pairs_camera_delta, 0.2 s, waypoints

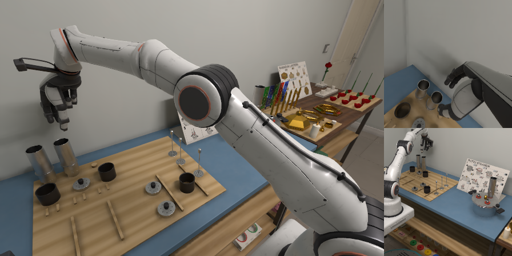R -468 -24 656, -12 92 38, -77 -33 55, 64, tips 21 24 177, 33 109 178, 9 109 178, -14 57 94, -30 55 84. Base. Camera 571, 2 -86 -50

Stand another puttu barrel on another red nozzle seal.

position x=-19 y=+30 z=+8 rotation rx=+0.0 ry=-0.7 rz=+0.5 grip=-1 thumb thumb_x=+0 thumb_y=+0 thumb_z=+0 index index_x=+0 index_y=+0 index_z=+0 ring ring_x=+0 ring_y=+0 ring_z=+0 little little_x=+0 little_y=+0 little_z=+0 | base forward=+0 left=+1 turn_left=+0.0
